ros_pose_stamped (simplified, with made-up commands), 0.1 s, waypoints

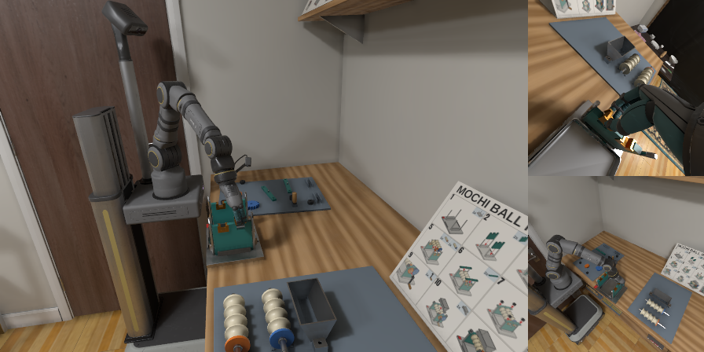R 323 -393 948, 10 23 -97, 10 -97 -22, 8, tips 13 31 104, 20 52 105, 5 51 105. Base. Camera 311 -1196 1391, 10 93 -37, 99 -13 -5
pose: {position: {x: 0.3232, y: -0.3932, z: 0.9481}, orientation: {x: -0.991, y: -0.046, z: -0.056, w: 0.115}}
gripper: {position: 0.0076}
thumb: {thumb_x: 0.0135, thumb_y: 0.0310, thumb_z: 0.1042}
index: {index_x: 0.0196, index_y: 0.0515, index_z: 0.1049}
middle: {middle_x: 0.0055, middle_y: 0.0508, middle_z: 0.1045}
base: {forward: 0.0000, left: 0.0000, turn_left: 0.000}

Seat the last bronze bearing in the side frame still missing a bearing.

pose: {position: {x: 0.3250, y: -0.3912, z: 0.9453}, orientation: {x: -0.994, y: -0.052, z: -0.057, w: 0.079}}
gripper: {position: 0.0001}
thumb: {thumb_x: 0.0154, thumb_y: 0.0445, thumb_z: 0.0987}
index: {index_x: 0.0189, index_y: 0.0469, index_z: 0.1040}
middle: {middle_x: 0.0053, middle_y: 0.0471, middle_z: 0.1027}
base: {forward: 0.0003, left: 0.0010, turn_left: 0.000}
